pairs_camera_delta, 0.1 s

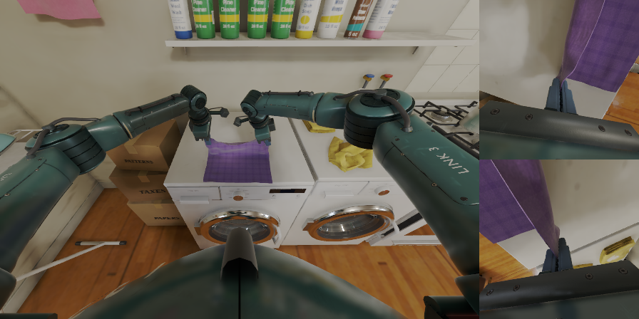R 116 -73 655, 36 47 80, 0 -86 51, 2. L -127 -75 654, 5 51 86, 0 86 -51, 2. Base. Head 0 45. Camera 1358, 0 -71 -71

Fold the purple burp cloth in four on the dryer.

R: position x=+1 y=+14 z=-9 rotation rx=+2.5 ry=+0.0 rz=+0.0 grip=-2 | L: position x=+0 y=+15 z=-13 rotation rx=+2.3 ry=+0.0 rz=+0.0 grip=-2 | base forward=+0 left=+0 turn_left=+0.0
